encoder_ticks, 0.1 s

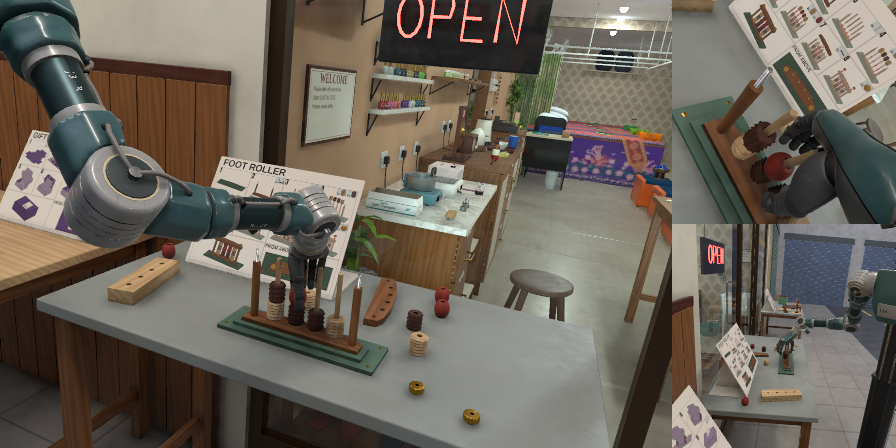R joints -42 17 67 84 78 -59 -63, 74 -602 91, 1 -4 -100, 96 -26 2, 62, tips 14 8 125, 22 85 126, 4 85 125, -13 86 122, -28 89 109. Torso joints 885. Base. Camera -784 -303 504, 88 -38 -28, -37 -93 9
1571,2246,2811,3000,2933,1375,1334,62,14,8,125,22,85,126,4,85,125,-13,86,122,-28,89,109,885,0,0,2048

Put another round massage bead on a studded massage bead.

1559,2247,2819,3024,2932,1366,1355,62,15,9,125,22,85,126,4,86,125,-13,86,122,-28,90,109,885,0,0,2048
